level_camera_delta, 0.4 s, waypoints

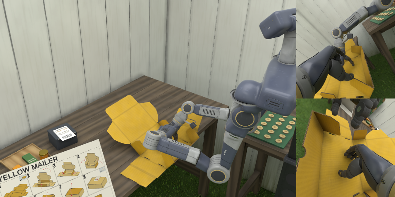R 110 1087 1383, -1 100 1, -91 -1 -41, 56, tips 16 11 125, 21 83 126, 4 82 125, -12 82 122, -27 84 109. L 122 974 1283, 21 89 41, -39 46 -79, 46, tips 16 -4 124, 15 -88 125, 6 -44 74, -10 -40 66, -22 -39 60. Base. Camera 1904, 0 50 87, 100 0 0

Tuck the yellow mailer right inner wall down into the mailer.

R508520497499500499498t510501501i501497500m501500501r500500500l500500500 L435468492486441457499t500499500i500500500m500501500r500499500l500499500 B500500500
